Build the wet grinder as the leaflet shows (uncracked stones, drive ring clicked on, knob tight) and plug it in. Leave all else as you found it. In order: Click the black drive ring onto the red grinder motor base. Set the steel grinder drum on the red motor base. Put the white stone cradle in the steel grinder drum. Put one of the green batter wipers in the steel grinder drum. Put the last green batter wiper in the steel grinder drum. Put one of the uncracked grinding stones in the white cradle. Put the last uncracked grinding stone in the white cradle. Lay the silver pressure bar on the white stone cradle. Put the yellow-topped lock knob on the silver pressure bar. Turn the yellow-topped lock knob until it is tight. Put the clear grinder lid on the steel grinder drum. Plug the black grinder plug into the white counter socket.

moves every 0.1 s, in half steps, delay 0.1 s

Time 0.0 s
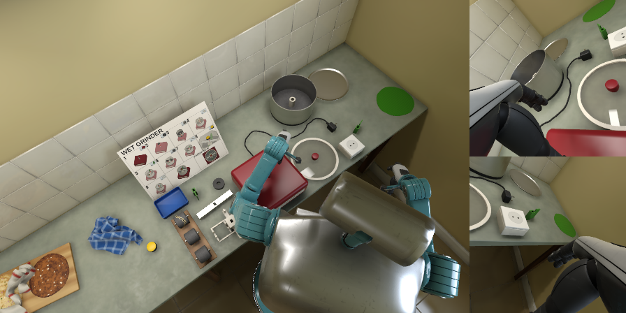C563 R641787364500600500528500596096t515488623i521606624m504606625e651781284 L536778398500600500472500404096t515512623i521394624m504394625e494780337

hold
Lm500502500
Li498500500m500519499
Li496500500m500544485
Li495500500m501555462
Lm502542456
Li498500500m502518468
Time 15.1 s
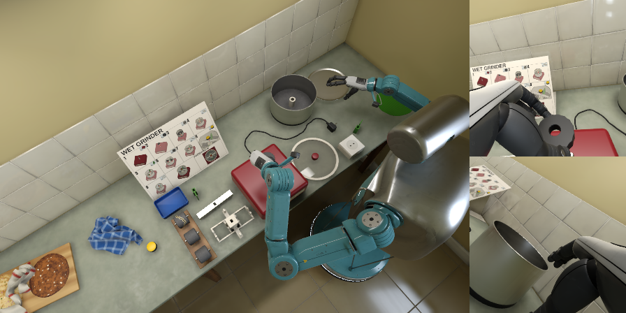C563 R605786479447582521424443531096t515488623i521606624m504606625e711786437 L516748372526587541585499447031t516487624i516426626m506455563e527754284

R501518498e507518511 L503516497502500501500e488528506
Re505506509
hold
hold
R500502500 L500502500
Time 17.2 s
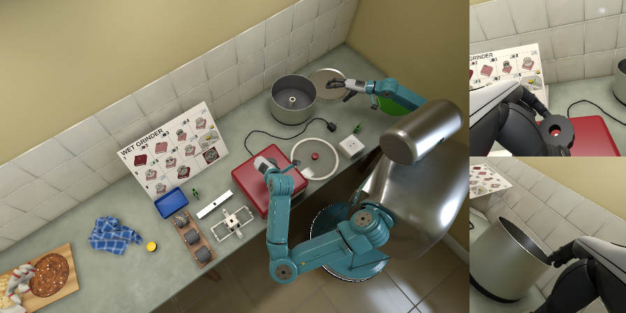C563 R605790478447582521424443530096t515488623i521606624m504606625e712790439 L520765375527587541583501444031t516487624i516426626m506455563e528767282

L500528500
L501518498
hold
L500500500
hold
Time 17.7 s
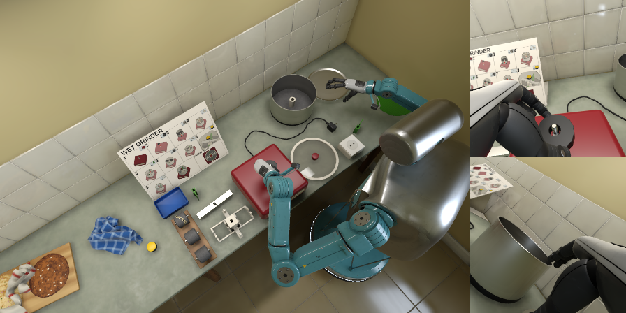C563 R605790478447582521424443530096t515488623i521606624m504606625e712790439 L520770375527587541583501444031t516487624i516426626m506455563e530769279

L500504500t502478496i502522494
L500528500t503469493i503530490
L500552500t503468493i504531490
L500566500t503466492i505532489
L500568500t502466492
L500566500
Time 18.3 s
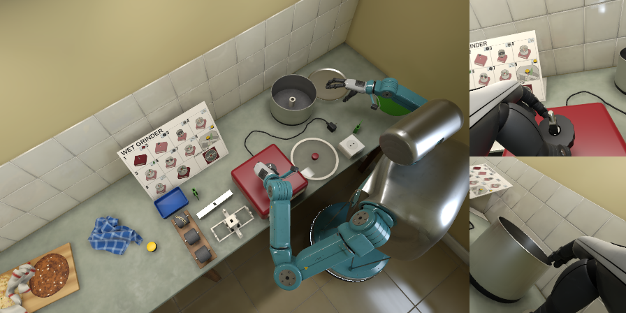C563 R605790478447582521424443530096t515488623i521606624m504606625e712790439 L520780375527587541583501444030t517487625i516427625m506455563e533772276

L500560500
L500546500
L501532498
L501526498
L500524500499500502500
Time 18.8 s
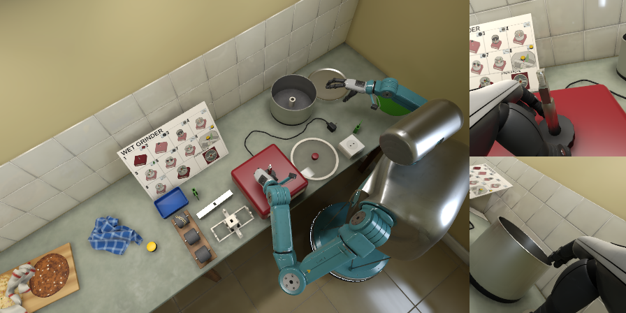C563 R605790478447582521424443530096t515488623i521606624m504606625e712790439 L520794375527587541583501444030t517486625i515426625m506455563e538777273

L500520500
hold
hold
hold
L503514500
L502508501
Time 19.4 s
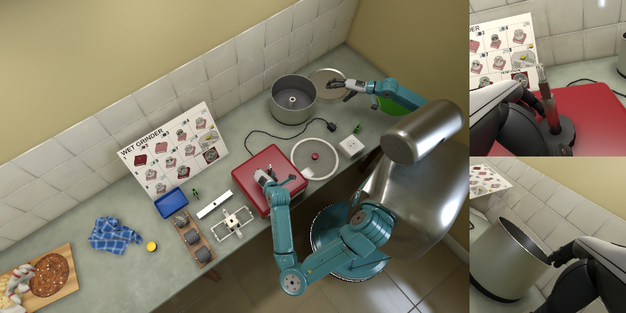C563 R605790478447582521424443530096t515488623i521606624m504606625e712790439 L520794375527587541582502443030t519487625i516427625m506455563e538777272

L502502501
L503496500
hold
hold
hold
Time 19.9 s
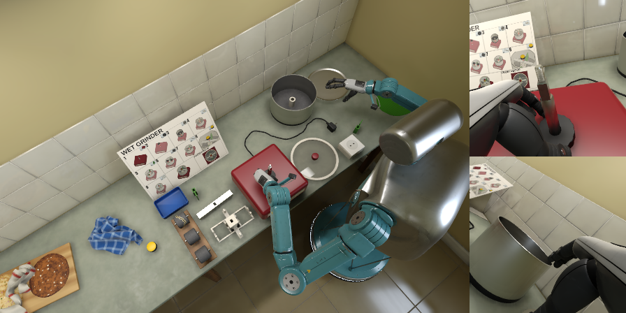C563 R605790479447582521424443531096t515488623i521606624m504606625e712790439 L520794375527587541583501444030t517486625i515427625m506455563e538777273

hold
L502498501t501474495i503525493
Lt500491499i501509499
Lt500501500i500499500
Lt500501500i500499500
L501500498t500502500i500499500
Lt500502500i500499500
L500500500t500505500i500494500m500500502
Lt499508500i500487500m500501505
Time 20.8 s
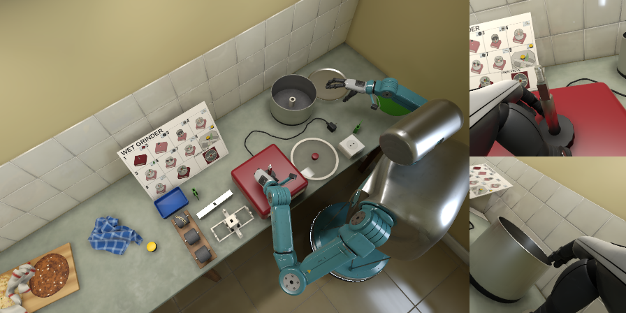C563 R605790478447582521424443530096t515488623i521606624m504606625e712790439 L520794375527587541583501444035t517489625i515423626m506455563e538777273

Lt499509500i500485500m500500506
Lt499505500i500491500m500500506
Lm500500506
Lm500501505
hold
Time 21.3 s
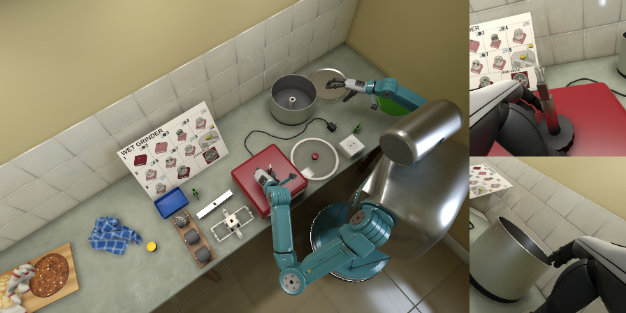C563 R605790478447582521424443530096t515488623i521606624m504606625e712790439 L520794375527587541583501444051t516498625i515408626m506456571e538777273

hold
L492474488
L483448473
L476438463
L473442457
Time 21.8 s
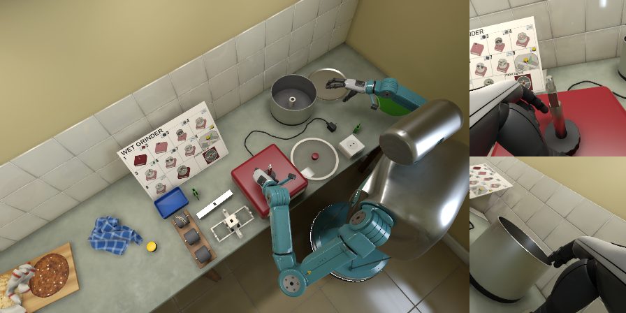C563 R605790479447582521424443530096t515488623i521606624m504606625e712790439 L518789372527587541583501444050t515498625i515408626m506457574e537774271

L470450455
L471462456
L482478472
L493492489
hold
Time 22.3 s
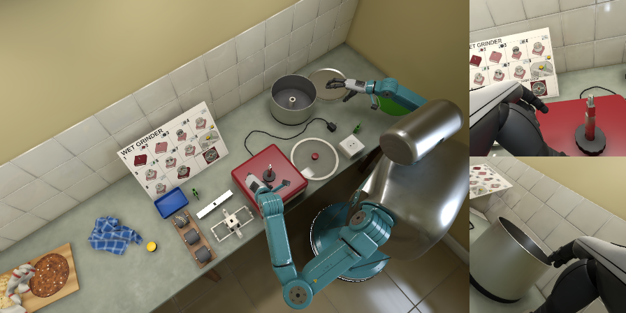C563 R605790478447582521424443530096t515488623i521606624m504606625e712790439 L511777362527587541583501444050t515498625i515408626m506457574e538763263

L500502500
hold
Lt500501500i501498500m500500504
Lt500506500i503493500m499495523
Lt500511499i505489499m498472544
Lt500512499i505490499m498448544
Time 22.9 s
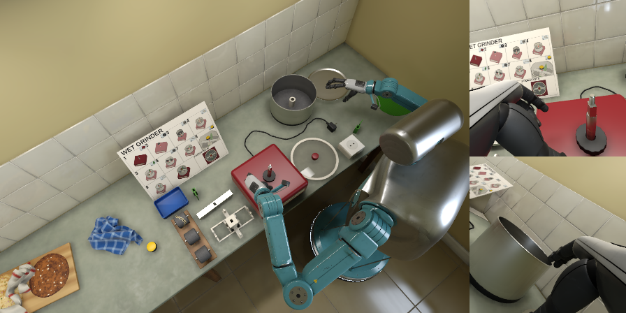C563 R605790478447582521424443530096t515488623i521606624m504606625e712790439 L511777361527587541583501444057t515502625i517404626m506456589e538763262

Lt500509499i503493499m499448527
Lm500466509
Lm500482500
hold
R499498502501498498500t500502501i500498501m500497500 L502500504500502500500t500495502i500503501m500501499
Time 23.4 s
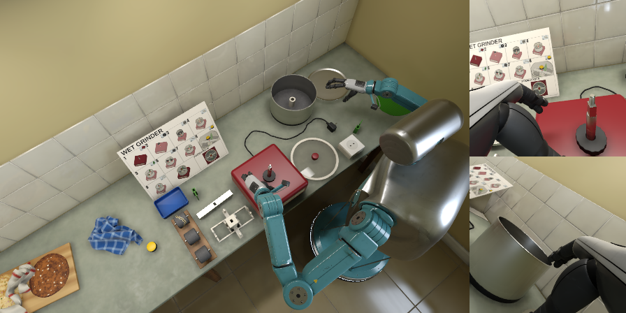C563 R605790478447582521424443530096t515488623i521606624m504606625e712790439 L511777361527587541583501444096t515512623i521396625m504397626e538763262

R483496512508484494500t500508501i500492501m500492500 L517502527496514505500t500490502i500508501m500510500
R467492522514470486500t500511501i500489501m500488500 L534502556493526512500t500485501i500511500m500512500
R456490531518460481500t500512500i500487500m500488500 L546502579488538518500t500487500m500512500
R452486533519456480500t500512500i500489500m500488500 L554500588486544520500t500490499i501504498m500512500
R458486533517460483500t500512500i500489500m500488500e460394581 L552500579488540518500t500490500i501506499m500512500
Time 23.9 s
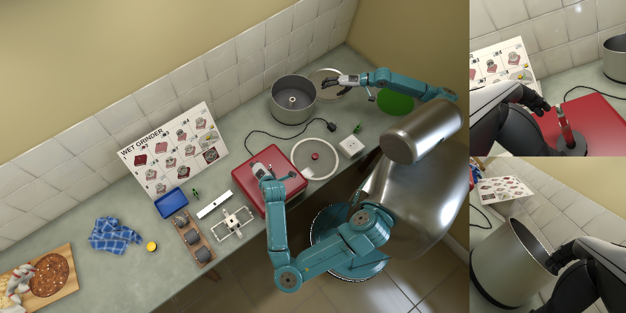C563 R597788483452586519413450505077t515501624i521592625m504593625e711776454 L519778374526592529568504427072t515496624i520408626m504409625e532769275

R466488532515468484500t500514500i500488500m500488500e451460548 L544500567492534516500t500487500i500512500m500512500
R470490527514470486500t500513500i500488500m500488500e436522528 L540502561493530515500t500488500i500513500m500511500
R462490528515464484500t500503500i500498500m500499500e410550525 L546502574490536515500t500497500i500512500m500505500
R452488533518456481500t501514498i500492499m500495499e386538529 L552502589488542518500t500498500i500505500m500503500
R447484534522452479500t500501500i500497500m500496500 L550502597488546521500t500502500i500501500
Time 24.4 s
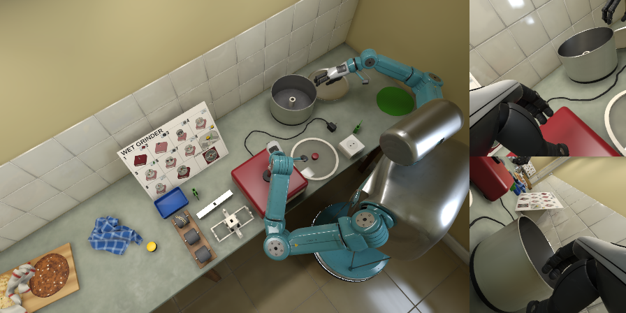C563 R588785492460590517411466469048t515516624i521578626m504579625e695768468 L532778393518598512538504408044t515484624i521424625m504424625e526771300

R447482534523454478500t500502500 L543502602489548522500t500493499i500503499m500503499
R449482534523454478500t500506499i500494499m500497499 L531502605495548525500t500499500i500502500m500501500
R451484535522454479500t500499500i501500500m500499500 L519504606504548527500t500496500i500503500m500502500
R459486528520462482500i500501500 L508504604508548525500t500490498i500507499m500503499
R468488520514472486500 L498504604509548523500t499500500i500499500m500499500
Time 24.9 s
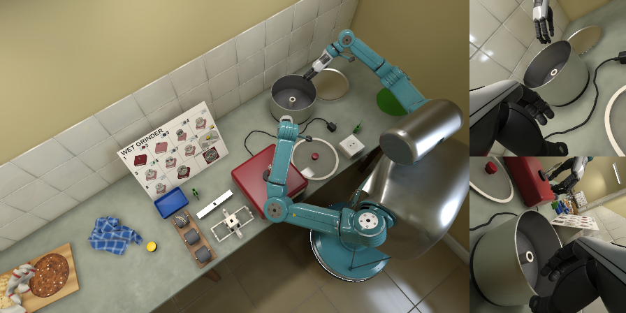C563 R574782501470594519430493429036t516522624i521572625m504574625e661764475 L540779421498600503494503400038t516480624i521427625m504427625e527765330

R483494512509486492500 L495504604509546523500t500502500
R495498506504496498500 L494504606511546524500i500496501
L494504606511546524500
L492504602508544525500e554448585
L491504583506536521500e553442571
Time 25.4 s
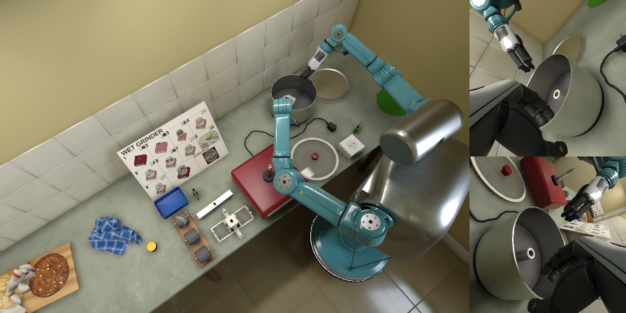C563 R572780503473594522437500422040t515519624i521574625m504574625e650758475 L538780449479597514451503413039t515480624i521426625m504426625e537757353

L494502562507526513500e547450554
L495500532505514507500
L496500512503504503500
hold
hold
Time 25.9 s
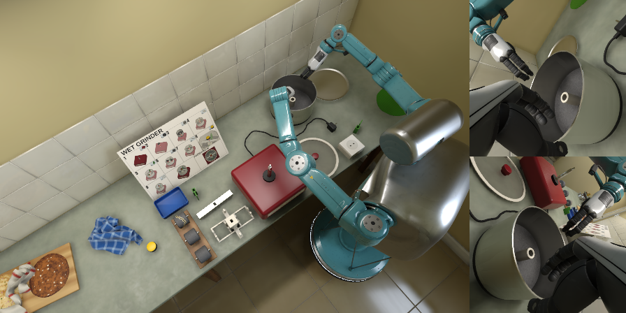C563 R571781503473594522437500422040t515519624i521574625m504574625e650758475 L537780461474594521437500423039t515480624i521426625m504426625e547746366

R501518498 L500518500
R500536497 L500536500e495512493
R500540497 L500540500e494508492
R500534500 L500534500e494504495
R500532500 L500534500e495506496
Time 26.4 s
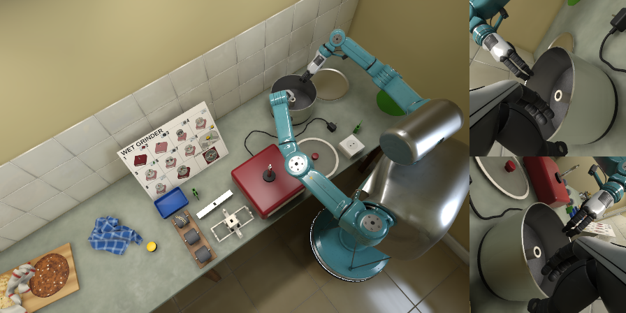C563 R571787503473594522437500422040t515519624i521574625m504574625e651761474 L537787461474594522437500422039t515480624i521426626m504426625e547748365

R500534500 L498532499e497506497
R500532500 L498532499e498506499
R500528500 L500530500e500504500
R500520500 L500518500
L500506500
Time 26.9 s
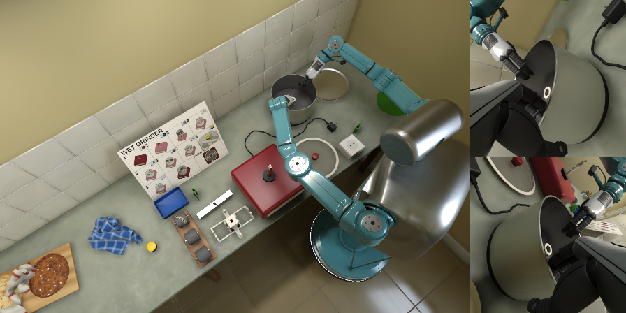C563 R571795503473594522437500422040t515519624i521574625m504574625e652765473 L537796461474594521437500422039t515480624i521426625m504426625e546749364

hold
Rt500502500i500498500m500497500 Lt500498500i500503500m500503500
Rt500504500i500496500m500495500 Lt500496500i500505500m500505500
Ri500496500m500495500 Li500505500
Rt500504500i500496500m500495500 Lt500497500i500505500m500505500
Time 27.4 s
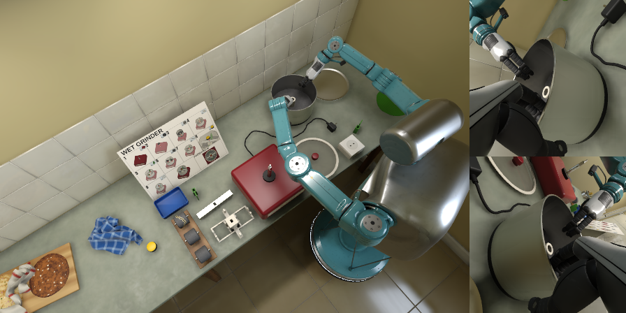C563 R571796503473594522437500422034t515522624i521571625m504571625e652765473 L537796461474594522437500422033t516478624i521429626m504429625e546750364

Rt500503500i500496500m500495500 Lt500497500i500506500m500505500
Rt500503500i500496500m500495500 Li500506500m500505500
Rt500503500i500496500m500495500 Lt499497500i500506500m500505500
Rt499503500i500496500m500495500 Lt499497500i500506500m500505500
Rt499503500i500496500m500495500 Lt500497500i500506500m500505500
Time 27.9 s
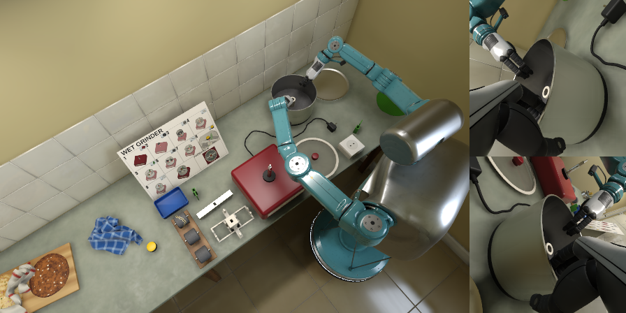C563 R572796503473594522437500422023t516526624i521565625m504563625e652765473 L537796461474594522437500422021t515474624i521438626m504436625e546750364

Rt500504500i500496500m500495500 Lt500496500i500506500m500505500
Rt500504500i500495500m500495500 Lt500496500i500506500m500505500
Rt500504500i500495500m500495500 Lt500496500i500506500m500505500
Rt500504500i500495500m500495500 Lt500496500i500506499m500505500
Rt500504500i500495500m500499500 Lt500496500i500501499m500505500
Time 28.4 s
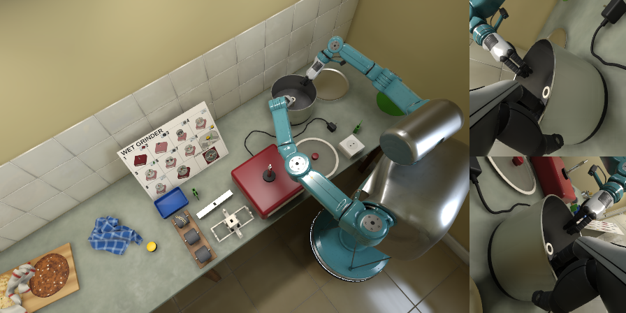C563 R572796503473594522437500422011t515531624i521558625m504556626e652765473 L537796461474594522437500422009t515469624i521445626m504443626e546750364

Rt500504500i500495500 Lt500496500m500500499
Rt500504500i500495500 Lt500496500m500499499
Rt500504500i500499499 Lt500496500
Rt500504500i500500499 Lt500496500
Rt500504500 Lt500496500
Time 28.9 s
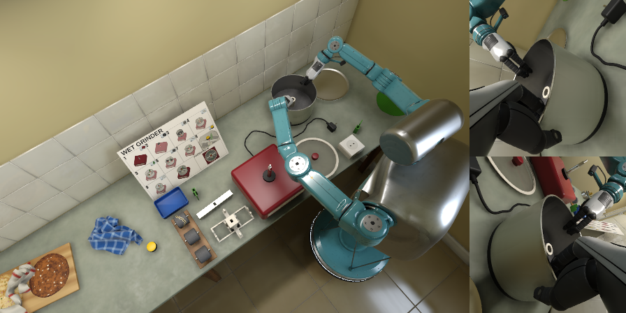C563 R571796503473594522437500422003t515537624i521555626m504556626e652765473 L537796461474594522437500422003t515463624i521445626m504443625e546750364

Rt500504500 Lt500496500
Rt500506498i500495498m500496498 Lt499500500
Rt502519492i499486494m500492496 Lt501488495i499510496m500505498
Rt504530484i498478490m501487494 Lt503475488i498519492m501510496
Rt504532482i498477488m501487493 Lt505467482i498524488m501513494
Rt504532482m501487493 L500498500m501512494
Li499523488
R500496500 L500494500
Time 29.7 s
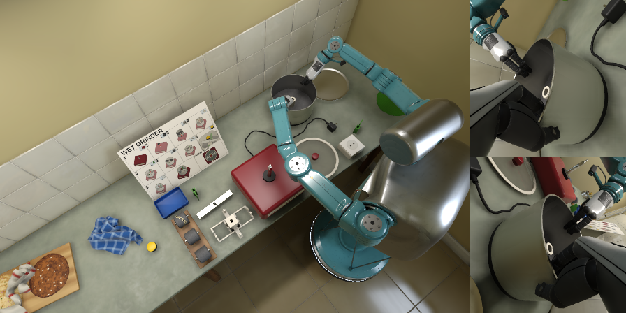C563 R571796503473594522437500422000t516541623i520553625m505555625e652765473 L537796461474594522437500422000t515458623i521447625m505445625e546750364

R500478500 L500478500m500512494
R500458500 L500458500e494468498
R501440498 L501440498
R504430495 L504432495
R503436497 L503438497
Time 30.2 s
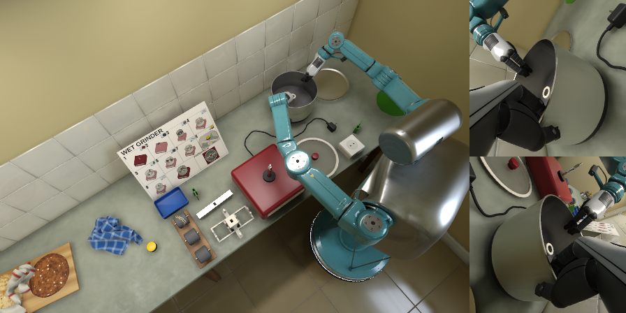C563 R571789503473594522437500422000t516541623i520553625m506555625e651763474 L537788461474594521437500422000t516459623i521447625m504445625e545745364

R501446498 L501446498e502464501
R501466498 L501466498e502472501
Le501488498
L503494497
hold
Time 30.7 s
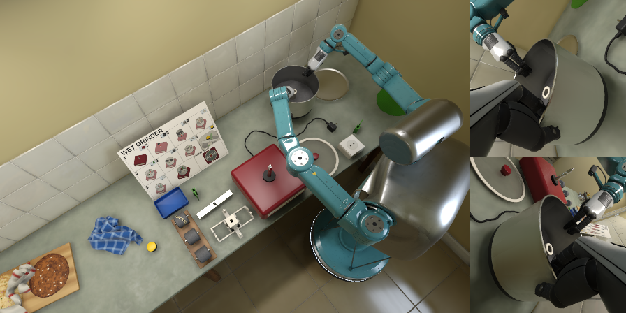C563 R571780503473594522437500422000t516541623i520553625m506555625e650759475 L537780461474594522437500422000t516459623i521447625m504445625e545739364

hold
hold
R504490495 L501492496
L502490494
R504490495
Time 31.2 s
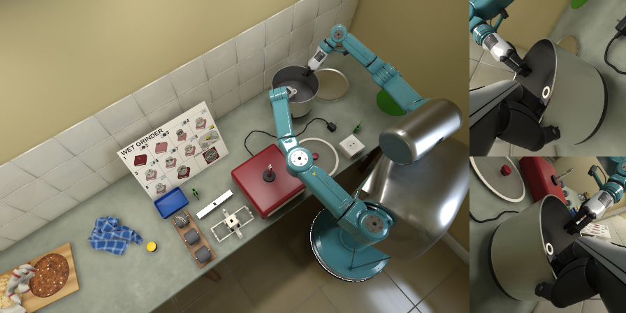C563 R571780503473594522437500422000t516541623i520553625m506555625e650759475 L537780461474594522437500422000t516459623i521447625m504445625e545739364

hold
hold
R496476476 L495476478
R490458456 L489458457
R486446442 L484446443
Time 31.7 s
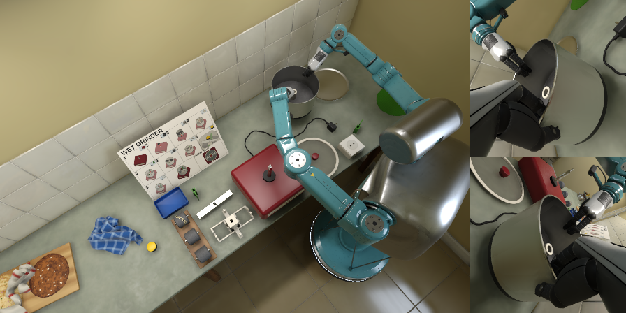C563 R571778500473594522437500422000t516541623i520553625m506555625e650759475 L536778458474594521437500422000t516459623i521447625m504445625e543739362

R486446442 L485446439e456470443
R486448442 L486446442e461470443
R486446442 L486444442e468472448
R486446442 L484446441e472474449
R486444442 L484444441e476472447
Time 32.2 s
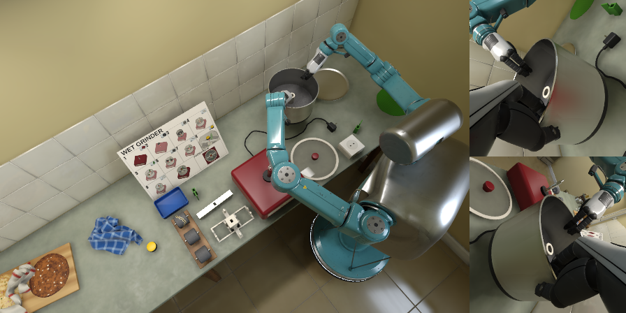C563 R566765485473594522437500422000t516541623i520553625m506555625e648757475 L532765443474594522437500422000t516459623i521447625m504445625e531732347

R486446442 L486446442
R486446442 L486446442
R486446442 L484446441
R486446442 L484446441
R486448442 L486446442
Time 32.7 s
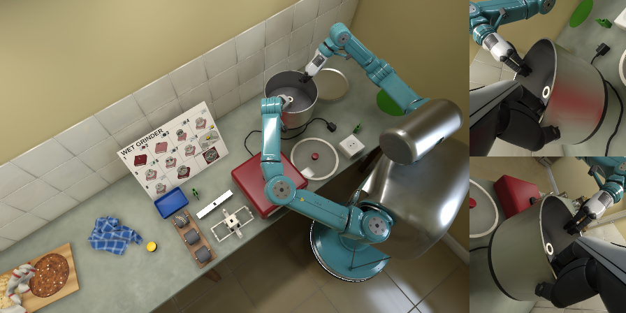C563 R561753470473594522437500422000t516541623i520553625m506555625e641752473 L527753428474594522437501422000t516459623i521447625m504445625e525727333

R487448443 L486446442
R486448442 L485450439e494476451
R484452438 L484452438
R483458435 L482458434t503468483m501512493
R483462432e470474483 L482462431
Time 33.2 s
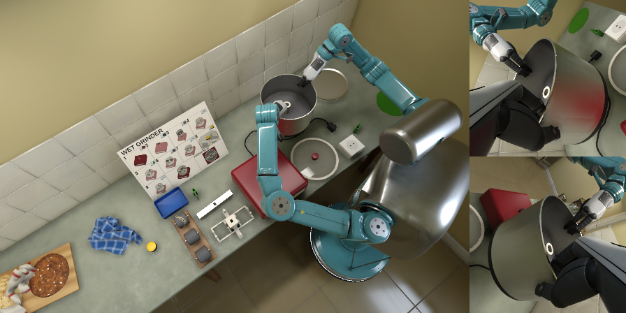C563 R556741454473594522437500422000t516541623i520553625m506555625e632745470 L522741412474594522437500422000t516459623i521447625m504445625e523722321

R483468432e468474482 L482470431
R483474429e470480480 L480474430
R483482429 L481482428
R481486428 L481486425
R481492428 L481490425
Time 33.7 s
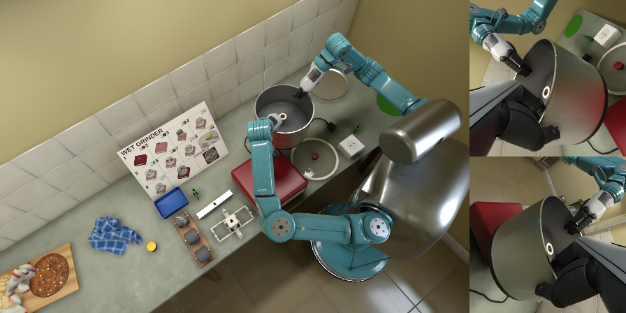C563 R551736435473594522437500422000t516541623i520553625m506555625e623740465 L516736393474594522437501422000t515459623i521447625m503445625e522722306

R481494428 L480492427
R481494428 L480494427e507506444
R481492428500498500500e473480473 L480494427e511506442
R481492428e479472475 L481492425e511508445
R481494428500500500500e476474473 L480492427499498502500e513510449
